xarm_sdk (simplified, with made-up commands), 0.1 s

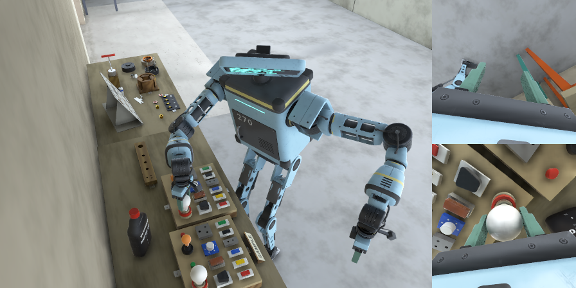R 549 -6 130, 1 0 -100, 92 38 1, 58. L 249 646 107, 0 1 -100, 97 24 0, 68. Base. Camera 1151 802 1258, -55 -55 -63, -70 72 -2
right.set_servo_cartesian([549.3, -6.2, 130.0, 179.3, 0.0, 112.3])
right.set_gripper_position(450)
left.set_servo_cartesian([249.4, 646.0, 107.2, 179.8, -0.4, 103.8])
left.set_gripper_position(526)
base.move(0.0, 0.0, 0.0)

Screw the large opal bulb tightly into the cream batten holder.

right.set_servo_cartesian([549.3, -6.3, 130.0, 179.3, 0.0, 112.8])
right.set_gripper_position(527)
left.set_servo_cartesian([249.4, 646.0, 107.1, 179.9, -0.4, 103.8])
base.move(-0.1, 0.0, 0.0)
